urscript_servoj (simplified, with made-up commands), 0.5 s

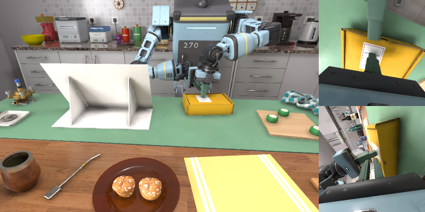R joints 64 28 -88 126 -39 -81 -7, 447 -26 91, 95 24 -20, -20 -1 -98, 13. L joints 115 12 -102 85 90 -71 80, 514 -11 69, 2 -11 -99, -11 99 -11, 0. Torso joints 401. Base. Camera 1402 -170 442, -89 -6 -44, -7 100 0
right: servoj([1.1171, 0.4937, -1.5378, 2.2042, -0.6795, -1.4213, -0.1277])
right: rq_move(225)
left: servoj([2.0138, 0.2016, -1.7888, 1.4804, 1.5711, -1.2369, 1.3924])
left: rq_move(255)
set_torso([0.401])
set_base([0.000, 0.000, 0.0000])

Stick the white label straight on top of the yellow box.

right: servoj([1.1183, 0.4933, -1.5369, 2.2056, -0.6784, -1.4222, -0.1293])
left: servoj([2.0226, 0.2120, -1.8115, 1.5572, 1.5557, -1.2150, 1.4608])
left: rq_move(252)
set_base([0.000, 0.000, 0.0001])
